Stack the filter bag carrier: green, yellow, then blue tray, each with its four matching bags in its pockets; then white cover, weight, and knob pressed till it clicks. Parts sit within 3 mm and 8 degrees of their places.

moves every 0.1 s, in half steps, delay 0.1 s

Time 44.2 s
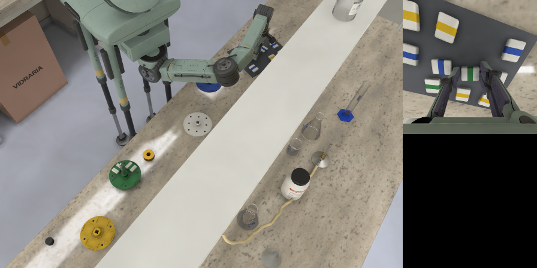C559 R581821568501600500437500422040e535771490

R500504500
hold
hold
R500488500
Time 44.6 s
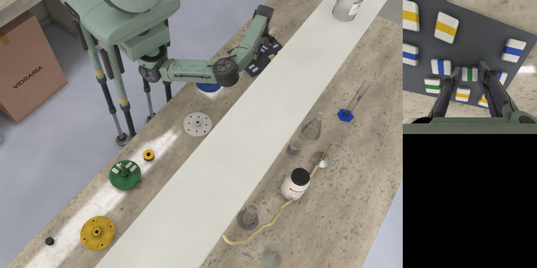C559 R581821568501600500437501422035e535771490

R500472498498500502500
R492458491
R484454481
R470458461
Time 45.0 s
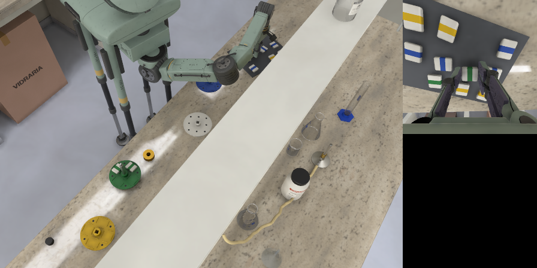C559 R580815567500600500437500422035e535769491

R457464447
R446474429
R436480419e445498415
R427488408500498500500e438506408
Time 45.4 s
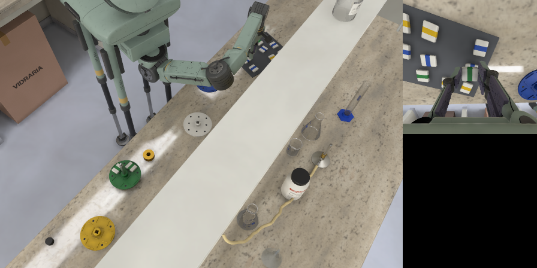C559 R571809555500600500437500422035e528764480

R425494406
R425496406
R427498408
R427500404e416522422
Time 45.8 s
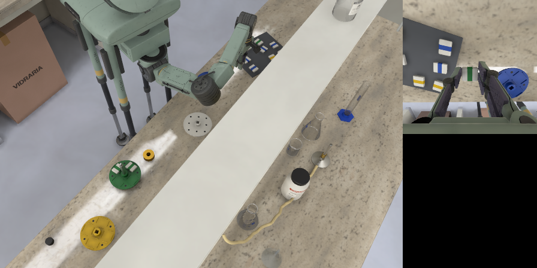C559 R556807536501600500438501421035e513765462

R425502406e413530427
R425502404e393514433
R425500406e379498444
R425498406498498502500e374502451
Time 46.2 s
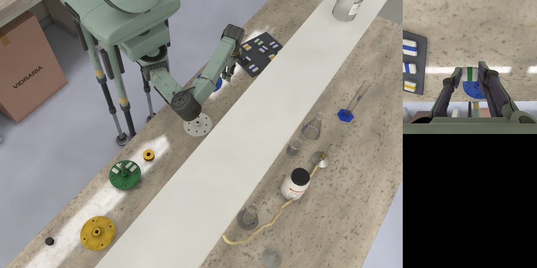C559 R541807517501600500438501422035e494770446

R425500406e364502461
R427502406e362508470
R425500406e354502483
R425500406e351498498
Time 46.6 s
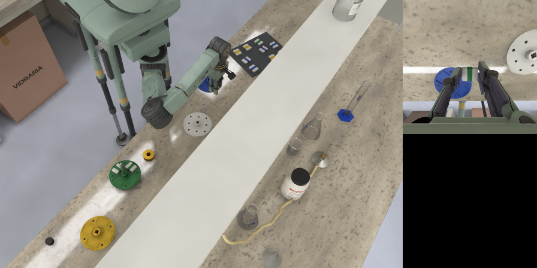C559 R525807498501600500439500421035e466770438

R427500408e352496512
R425500404500498502500e352500524
R427500406e362498537
R427500408e374500545
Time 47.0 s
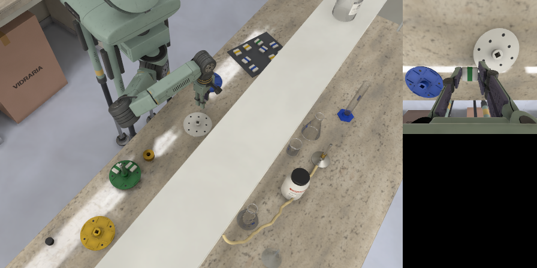C559 R510807479501600501439501420035e436771439

R427500408e384496553
R425498406e393494559
R425498404e406490563
R427500406e421486564
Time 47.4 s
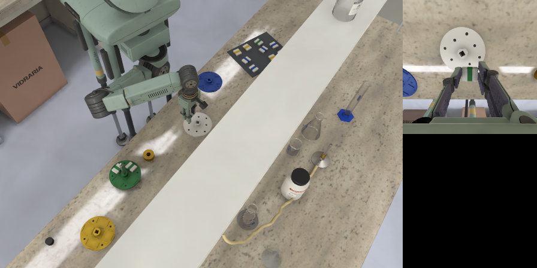C559 R495807460500600501440501420035e411771449

R427500406498498500500e437498553
R427500404e448500547
R427500408e461498540
R427500408e469504530
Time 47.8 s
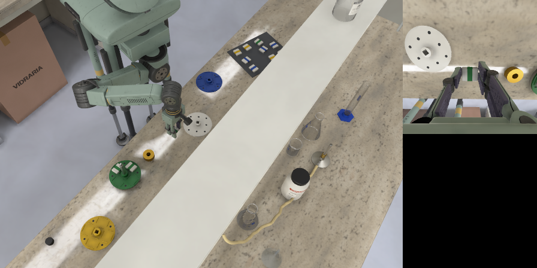C559 R480807441501600501440501420035e396770461

R427500406e475496529
R427500404e485486525
R427500408498498502500e491492516
R427500406
